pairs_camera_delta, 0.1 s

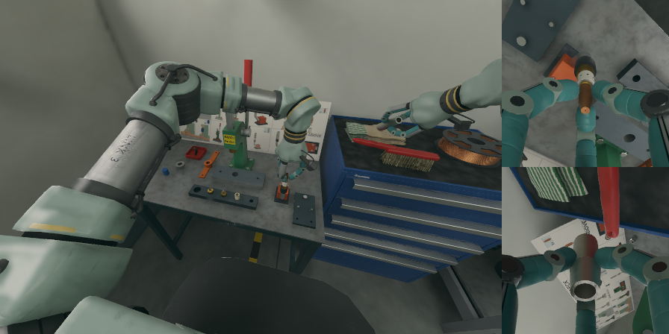R 453 -142 537, -7 5 100, -84 53 -9, 20, tips 0 -17 145, 15 9 145, -16 10 145. L 121 29 569, 0 74 67, -58 55 -60, 14, tips 0 15 146, 13 -7 147, -13 -7 146. Base. Head 14 42. Camera 590, 0 -74 -67

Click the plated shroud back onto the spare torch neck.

R: position x=+0 y=+0 z=+0 grip=-15 thumb thumb_x=-1 thumb_y=+18 thumb_z=-10 index index_x=-23 index_y=-14 index_z=-16 middle middle_x=+25 middle_y=-14 middle_z=-16 | L: position x=+0 y=+1 z=+0 rotation rx=+0.0 ry=-0.8 rz=-0.6 grip=+2 thumb thumb_x=+0 thumb_y=+1 thumb_z=+0 index index_x=+1 index_y=-1 index_z=+0 middle middle_x=-1 middle_y=-1 middle_z=+0 | base forward=+0 left=+0 turn_left=+0.0
